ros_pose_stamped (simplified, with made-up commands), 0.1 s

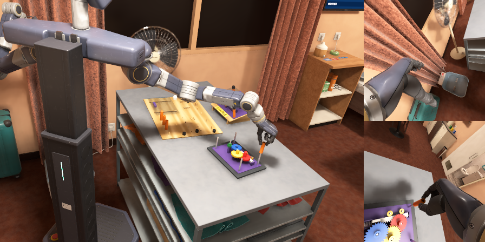R 230 -785 145, 0 0 -100, 22 -98 0, 3, tips 15 34 125, 16 61 126, 7 44 67, -10 42 59, -22 40 54. L 367 494 325, 0 0 -100, -100 0 0, 96, tips 15 12 123, 21 -106 124, 4 -106 125, -13 -107 122, -28 -104 102. Base. Camera -1013 -669 924, 84 19 -52, 28 -96 10
right_pose: {position: {x: 0.2303, y: -0.7851, z: 0.1445}, orientation: {x: -0.994, y: -0.110, z: -0.001, w: 0.001}}
right_gripper: {position: 0.0033}
right_thumb: {thumb_x: 0.0152, thumb_y: 0.0342, thumb_z: 0.1248}
right_index: {index_x: 0.0159, index_y: 0.0608, index_z: 0.1255}
right_middle: {middle_x: 0.0068, middle_y: 0.0443, middle_z: 0.0672}
right_ring: {ring_x: -0.0104, ring_y: 0.0419, ring_z: 0.0595}
right_little: {little_x: -0.0220, little_y: 0.0403, little_z: 0.0541}
left_pose: {position: {x: 0.3673, y: 0.4940, z: 0.3251}, orientation: {x: 0.707, y: -0.707, z: 0.000, w: 0.002}}
left_gripper: {position: 0.0960}
left_thumb: {thumb_x: 0.0150, thumb_y: 0.0120, thumb_z: 0.1231}
left_index: {index_x: 0.0211, index_y: -0.1057, index_z: 0.1242}
left_middle: {middle_x: 0.0040, middle_y: -0.1062, middle_z: 0.1253}
left_ring: {ring_x: -0.0125, ring_y: -0.1069, ring_z: 0.1215}
left_little: {little_x: -0.0281, little_y: -0.1044, little_z: 0.1022}
base: {forward: 0.0000, left: 0.0000, turn_left: 0.000}

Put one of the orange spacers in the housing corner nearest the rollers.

right_pose: {position: {x: 0.2303, y: -0.7850, z: 0.1390}, orientation: {x: -0.994, y: -0.110, z: -0.001, w: 0.000}}
right_gripper: {position: 0.0000}
right_thumb: {thumb_x: 0.0149, thumb_y: 0.0387, thumb_z: 0.1236}
right_index: {index_x: 0.0165, index_y: 0.0562, index_z: 0.1243}
right_middle: {middle_x: 0.0068, middle_y: 0.0443, middle_z: 0.0674}
right_ring: {ring_x: -0.0105, ring_y: 0.0419, ring_z: 0.0595}
right_little: {little_x: -0.0209, little_y: 0.0403, little_z: 0.0534}
left_pose: {position: {x: 0.3674, y: 0.4940, z: 0.3251}, orientation: {x: 0.707, y: -0.707, z: 0.000, w: 0.001}}
